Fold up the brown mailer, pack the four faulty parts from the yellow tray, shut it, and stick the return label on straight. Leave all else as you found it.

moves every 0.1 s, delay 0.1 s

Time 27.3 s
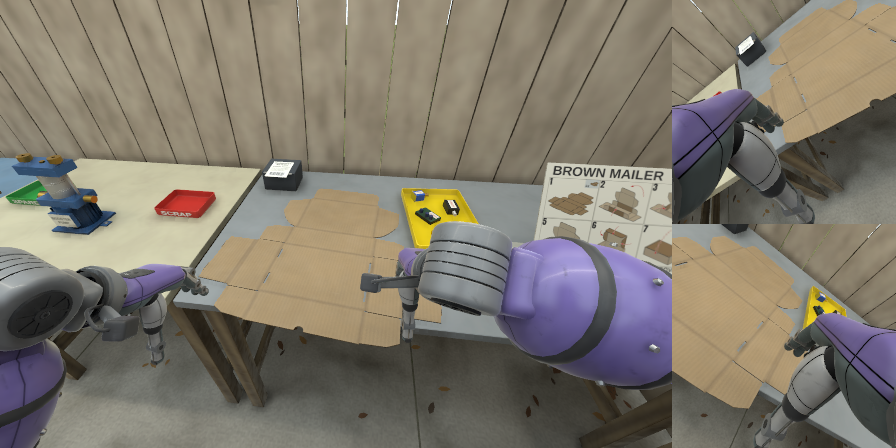C538 R529594319500600500513500599096t515488623i521606624m504606625r487607622e597561270 L439596312500600500487500401096t515512623i521394624m504394625r487393622e407596238 E508538

hold
B504502503
B512508511
B525516523
B537524534
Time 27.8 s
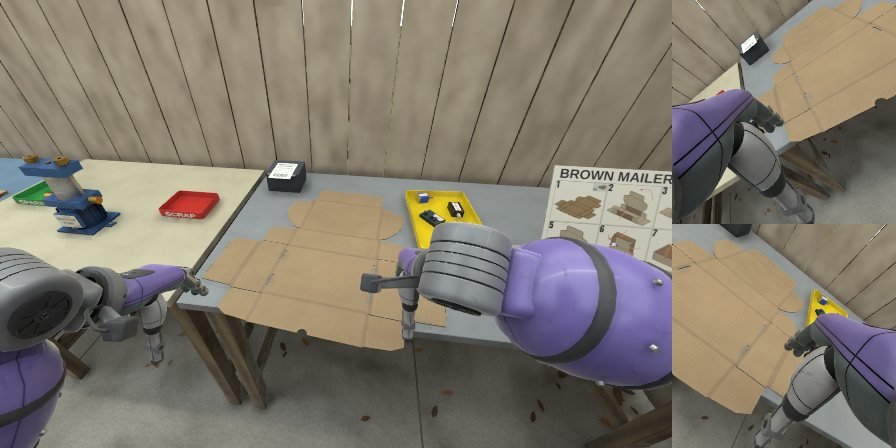C538 R529594319500600500513500599096t515488623i521606624m504606625r487607622e596561272 L438596312500600500487500401096t515512623i521394624m504394625r487393622e407596239 E508538

B546530542
B551534548
B552535549
B551534549
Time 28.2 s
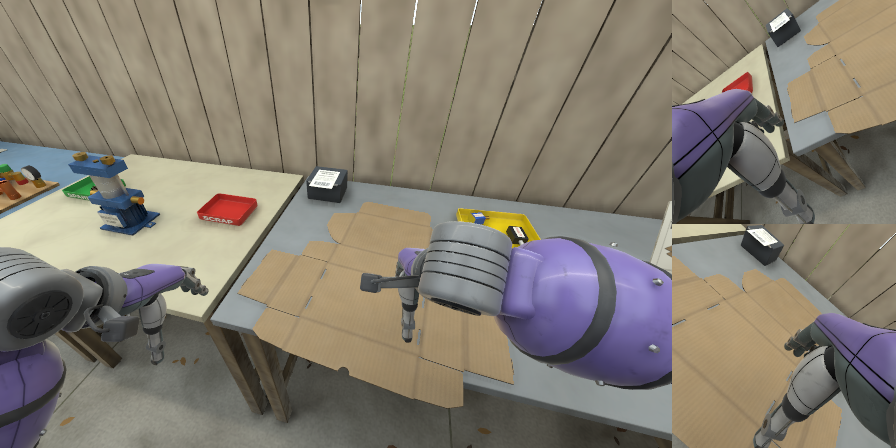C538 R529594319500600500513500599096t515488623i521606624m504606625r487607622e596561270 L439596312500600500487500401096t515512623i521394624m504394625r487393622e407596238 E508538

B546530543
B540526537
B528518526
B516511516
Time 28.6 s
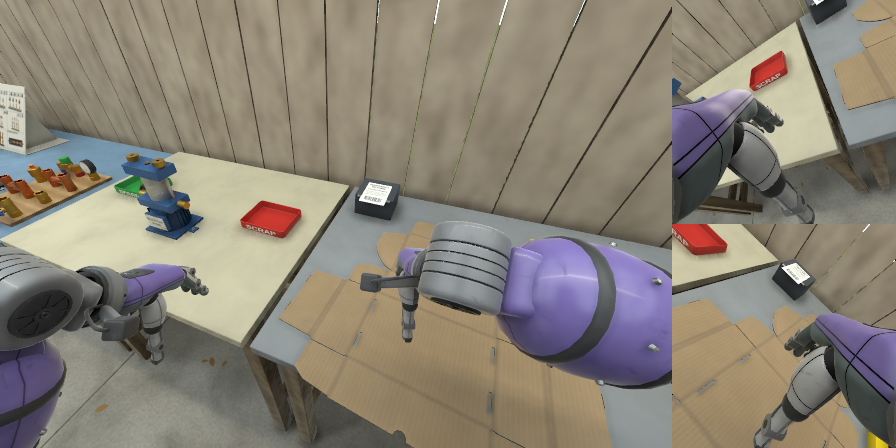C539 R529594318500600500513500599096t515488623i521606624m504606625r487607622e597561269 L439597311500600500487500401096t515512623i521394624m504394625r487393622e408596237 E508538

hold
hold
hold
hold
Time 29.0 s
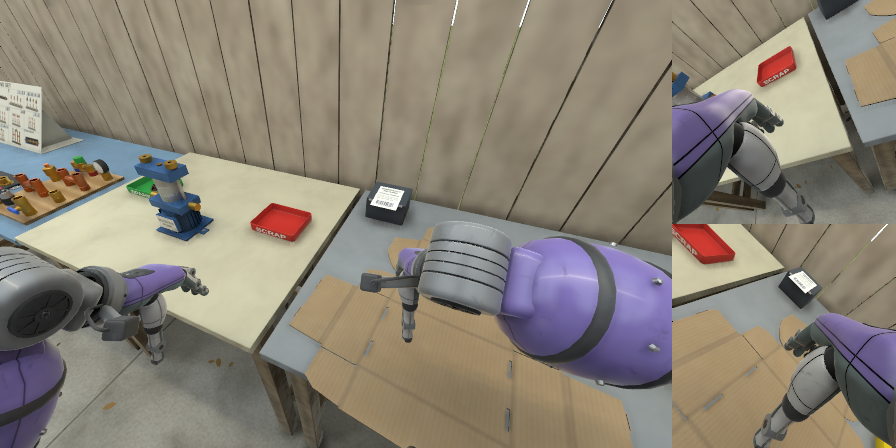C538 R529594319500600500513500599096t515488623i521606624m504606625r487607622e596561271 L439596312500600500487500401096t515512623i521394624m504394625r487393622e407596239 E508538

hold
hold
hold
hold
R499505500e491528495 L500505500e490497498
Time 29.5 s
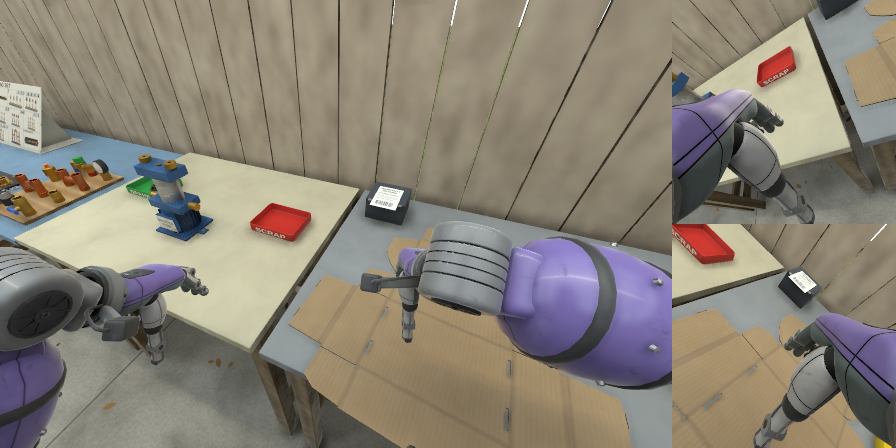C538 R529594319500600500513500599096t515488623i521606624m504606625r487607622e597561270 L439596312500600500487500401096t515512623i521394624m504394625r487393622e407596238 E508538

R499512500e480558489 L500512500e479495496
R500517499e471572485 L500516499e474494497
R501510500e468561486 L500510500e477492499
Re470544487 Le481488499
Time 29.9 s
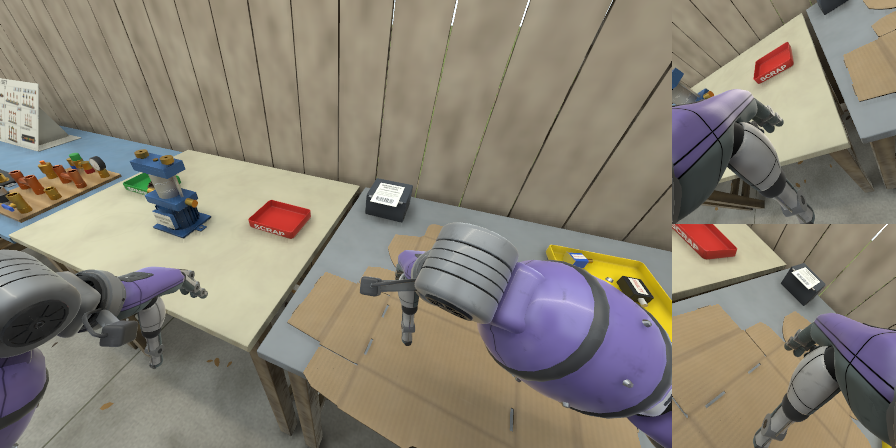C538 R529594317500600500513500599096t515488623i521606624m504606625r487607622e586580264 L439596310500600500487500401096t515512623i521394624m504394625r487393622e398589236 E508538

hold
hold
hold
L500500500
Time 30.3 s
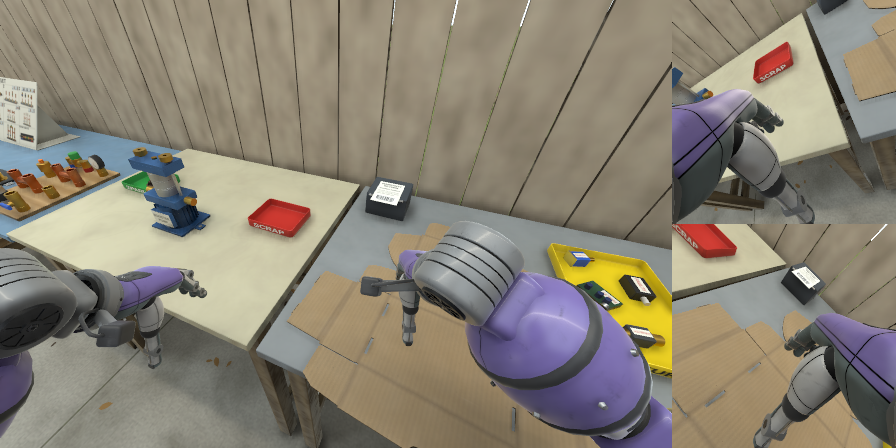C538 R529594317500600500513500599096t515488623i521606624m504606625r487607622e582585262 L438596310500600500487500401096t515512623i521394624m504394625r487393622e395586235 E508538

E496501
E477508
E445519
E412530
E389538
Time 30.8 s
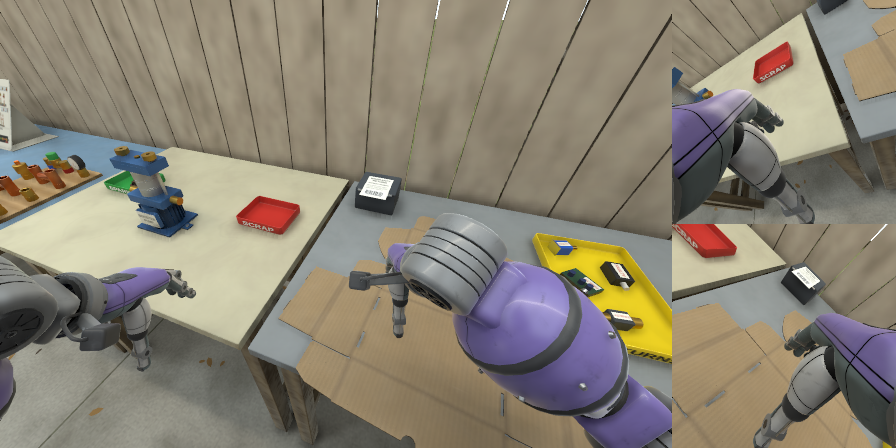C541 R518593320500600500502500600096t515488623i521606624m504606625r487607622e578584272 L429595303500600500499500400096t515512623i521394624m504394625r487393622e396585223 E501541

E384539
E399534
E431523
hold
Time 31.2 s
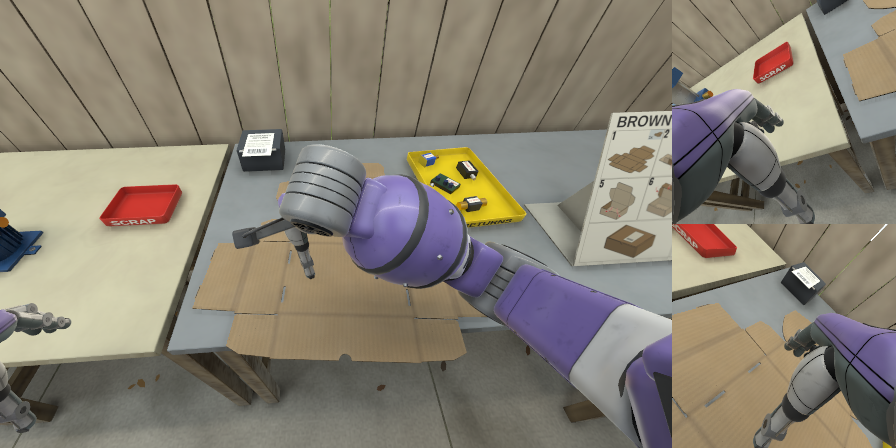C549 R476590321500600500458500591096t515488623i521606624m504606625r487607622e551581303 L404592266500600500543500410096t515512623i521394624m504394625r487393622e409582180 E475549

hold
hold
hold
hold
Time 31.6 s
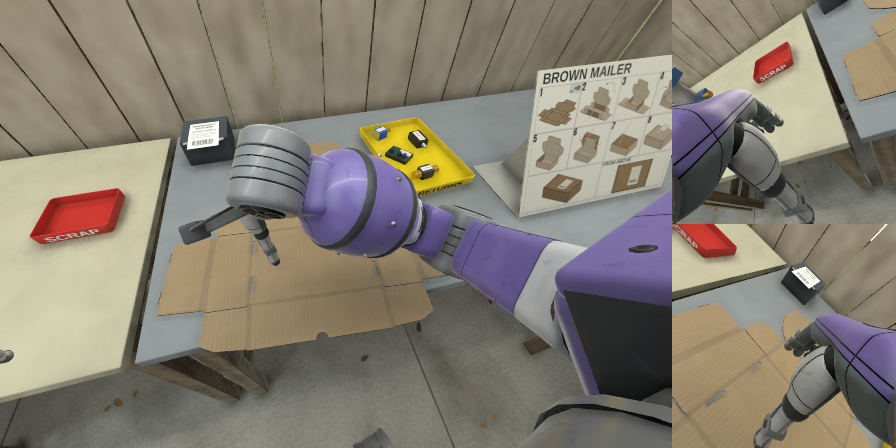C551 R469590319500600500450500587096t515488623i521606624m504606625r487607622e545581308 L402592258500600500550500413096t515512623i521394624m504394625r487393622e413582173 E470551

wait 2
Rt511507502i500505498m500502500
Rt543533499i502515493m500510498r499506498
Rt559563483i504530481m500524494r498514495
Rt545585463i505529479m500538483r497528485
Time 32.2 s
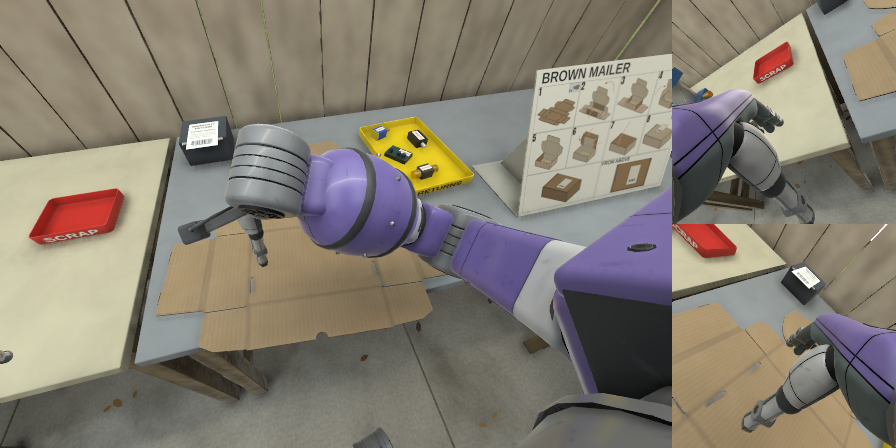C551 R469590319500600500450500587088t557517622i523621617m504618624r487613620e545581308 L402592258500600500550500413096t515512623i521394624m504394625r487393622e413582173 E470551

Rt501586453i504523479m500534480r496529480
Rt483555467i502510489m501517488r497520484
Rt483524487i501503497m501508492r498507494
Rt492505499i501501499m500499501
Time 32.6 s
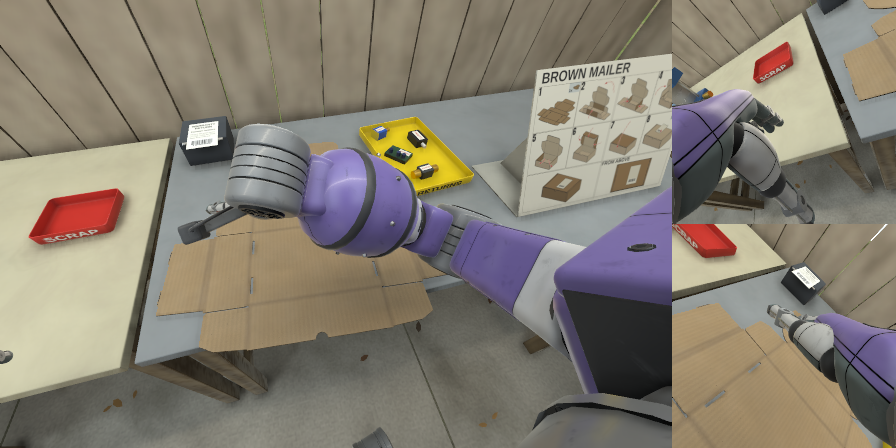C551 R469590319500600500450500587031t563599577i526640601m505650606r483642601e545581308 L402592258500600500550500413096t515512623i521394624m504394625r487393622e413582173 E470551

Rt494496507i502493507m500466519r501484512
Rt489489513i502484513m500410512r504430517
Rt482483515i502477517m501396467r507400482
Rt478485511m501430440r506419448
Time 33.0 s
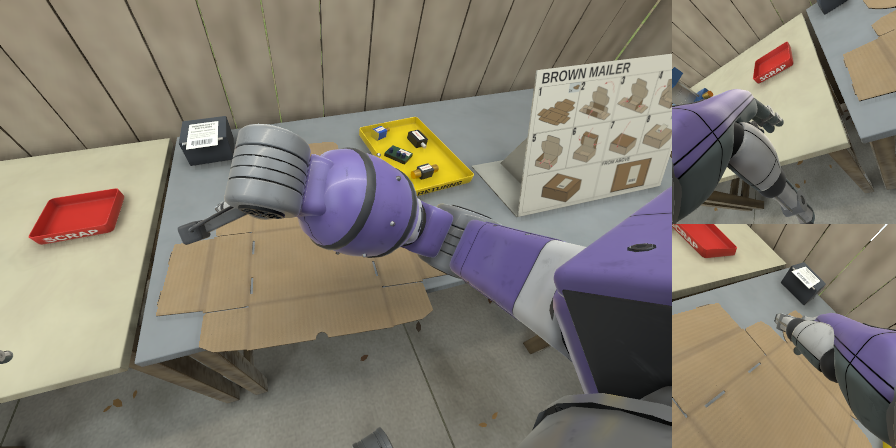C551 R469590319500600500450500587000t550590590i529626613m505562615r487571617e545581308 L402592258500600500550500413096t515512623i521394624m504394625r487393622e413582173 E470551

Rt484490505i501489506r504465445
Rt492494502i500490504m500499480
Rt497497500m500500494
R501500501t499497501i499496502r500501495 L500500501
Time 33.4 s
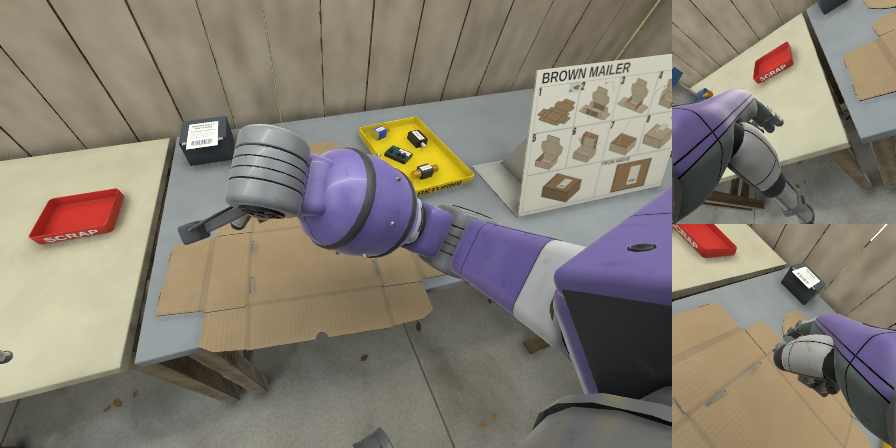C551 R469590319500600500450500587000t534580594i529611621m505540565r491536563e545581308 L402592258500600500550500413096t515512623i521394624m504394625r487393622e413582173 E470551

R515505508t499498500 L506503517501504500500
R532512516501500500500 L512506537502508500500
R544517521 L516508550503510501500
R546517520 L517508552503511501500
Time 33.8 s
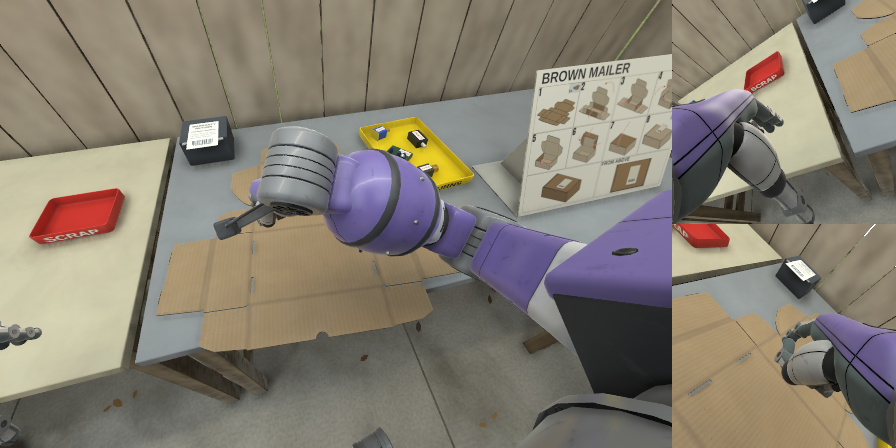C551 R480594324500600501450499587000t533578594i529610622m505540564r490537559e559581306 L405594270500600502542502409096t515512623i521394624m504394625r487393622e410583182 E470551

R547516519501500501500 L517509552503511501500
R548516518 L517509552504511500500
R549515517 L518509553504511500500
R548514516501500500500 L517509552504512500500
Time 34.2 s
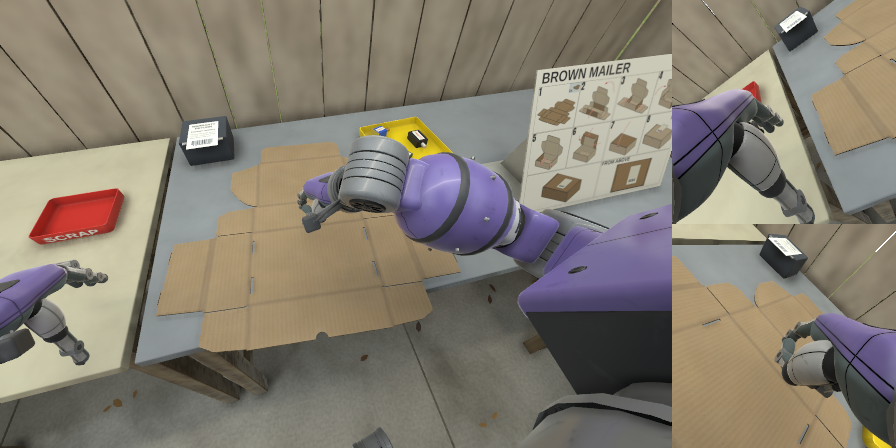C551 R499600332499600502450498587000t533578594i529610622m505540564r490537559e584575299 L413597292500600506527506404096t515512623i521394624m504394625r487393622e411587201 E470551

R549514516502500501500 L517509552504512501500
R549514516502501501500 L517509551504511501500
R549513514502502501500e544443486 L517508550504510500500
R547512513502502501500e536429493 L515508548504510500500
